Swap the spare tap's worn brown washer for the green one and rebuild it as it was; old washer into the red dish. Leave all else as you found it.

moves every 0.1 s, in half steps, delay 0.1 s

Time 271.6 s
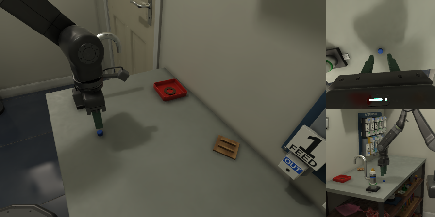C541 R458609356500600500545500411038e410472337

R497512498
hold
hold
hold
hold
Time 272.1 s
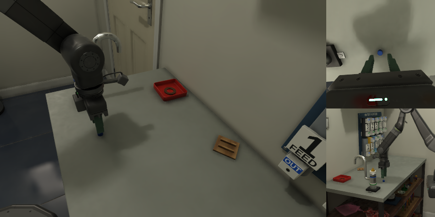C541 R458612356499600500550500414038e413474339

hold
R499500502
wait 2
R498500499501500498492
R498518499
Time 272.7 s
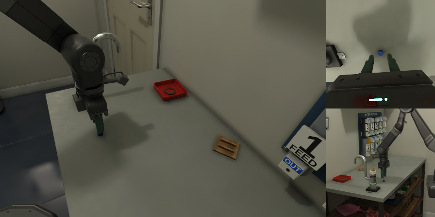C541 R458612356500600500550500413038e413474339

R498538499
R498540499
R498530499
R498514499
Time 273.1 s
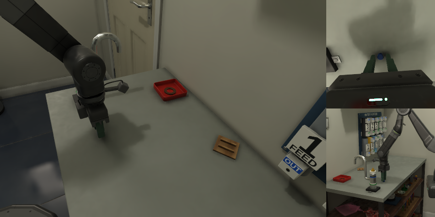C541 R458619356500600500550500413030e416478342

hold
hold
R498498499500500500484
hold
hold
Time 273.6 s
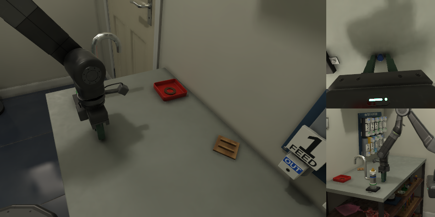C541 R458620356500600500550500413030e417479343

hold
R497496500
R497474500
R498448499500500500496
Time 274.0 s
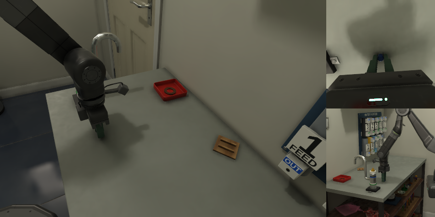C541 R458620356500600500550500413017e417479343

R498422499
R498404499
R496394502
R494394508
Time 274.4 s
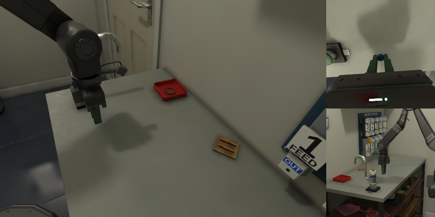C541 R458602356500600500550500413017e408470336

R487398520
R480404533
R470418550
R460434565
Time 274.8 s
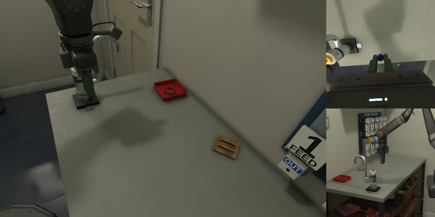C541 R455580362500600500550500413017e395461327

R454454578
R449470584500500500500
R447486590
R448496588
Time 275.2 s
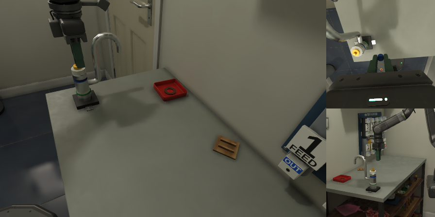C541 R444571379500600499550499413017e387459329

R452508579
R460520565
R475532539
R488536516
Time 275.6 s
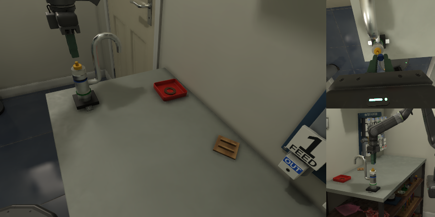C541 R435574395500600499550499413017e384462338

R496524505
R498508499
hold
hold
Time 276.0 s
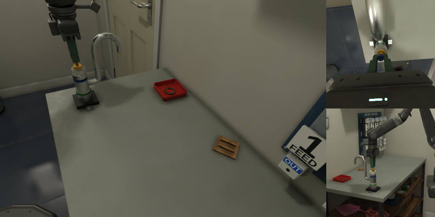C541 R434578397500600500550500413017e385464341

hold
hold
R500498497
hold
R500498497
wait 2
R500504497500500500490
R500510497
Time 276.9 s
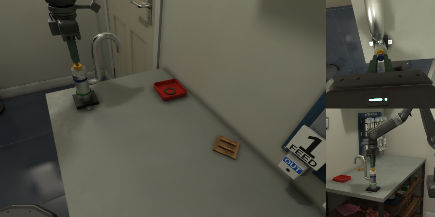C541 R434578397500600500550500413017e385463341

R500512497
R498512499
hold
hold
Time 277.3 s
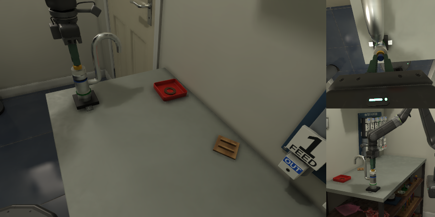C541 R434581397500600500550500413017e386464343

hold
R500516497
R500530497
R500518497
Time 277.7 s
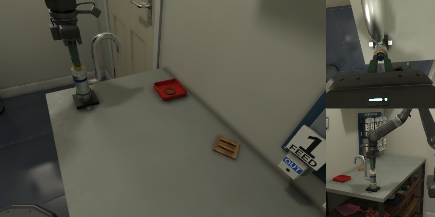C541 R434582397500600500550500414017e386465343

R500504497
R500500497
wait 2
R500500497500500500533
hold
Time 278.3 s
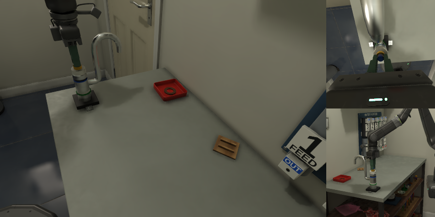C541 R434582397500600500550500414017e386465343

hold
hold
hold
hold
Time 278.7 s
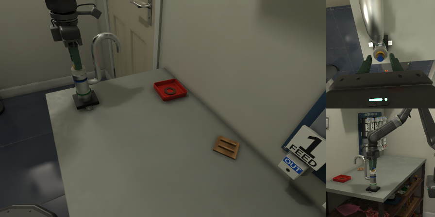C541 R434582396500600500550500413050e386465343

R498484499
R498458499
R488436493
R469426481
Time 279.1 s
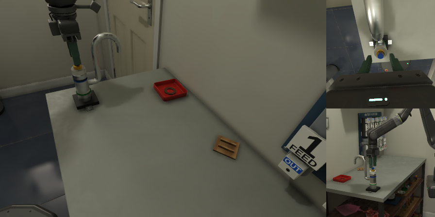C541 R434577396500600500550500413050e385463341

R447432467
R427450454
R424466455
R439478464
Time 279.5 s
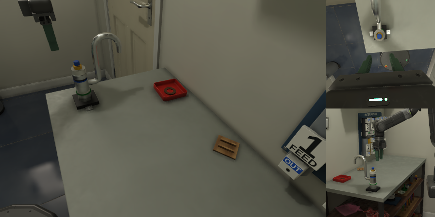C541 R421564389500600500550500414050e376456328

R464486478
R484494491
hold
hold
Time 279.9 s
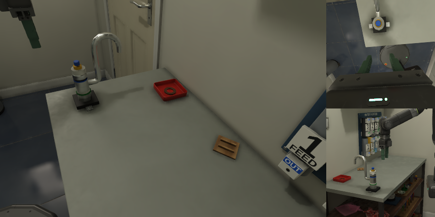C541 R415561385500600500550500413050e370453320

R501500498
hold
hold
hold
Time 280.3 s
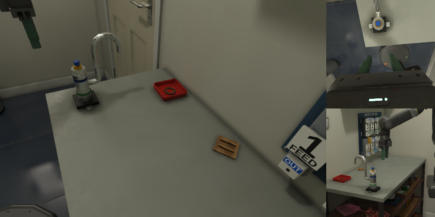C541 R415561385500600500550500414050e370453320

hold
hold
hold
hold
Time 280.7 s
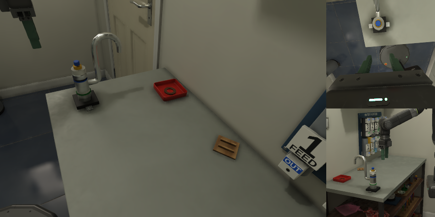C541 R415561385500600500550500414050e370453320

done
